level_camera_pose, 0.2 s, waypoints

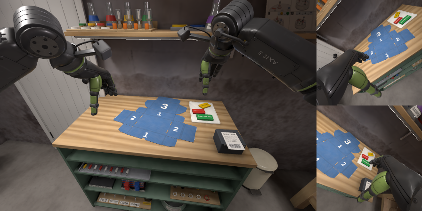R 166 197 449, 0 100 0, 20 0 98, 96, tips 15 -12 123, 21 106 124, 4 106 125, -13 107 122, -28 104 102. L -170 214 363, 0 100 0, -20 0 -98, 96, tips 15 12 123, 21 -106 124, 4 -106 125, -13 -107 122, -28 -104 102. Base. Head 11 32. Camera 588, 0 54 84, 100 0 0
R541549362500600500520500598096t500500500i500500500m500500500r500500500l500500500 L458553341500600500480500402096t500500500i500500500m500500500r500500500l500500500 B500500500 E500500

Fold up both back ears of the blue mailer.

R542549362500600500520500598096 L458554341 B533545485
